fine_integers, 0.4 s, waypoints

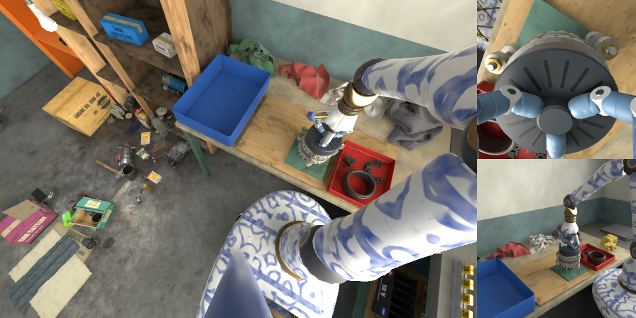R 421 72 163, -1 0 -100, 100 -1 -1, 27, tips 0 -22 130, 18 10 130, -19 10 130. Base. Camera -8 179 710, 35 19 -91, 48 -88 0
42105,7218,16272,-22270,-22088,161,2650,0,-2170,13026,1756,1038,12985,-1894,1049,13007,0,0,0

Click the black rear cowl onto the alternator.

42105,7218,16672,-22450,-21948,172,1228,0,-1954,12965,1442,829,12877,-1529,841,12947,-15,16,-2
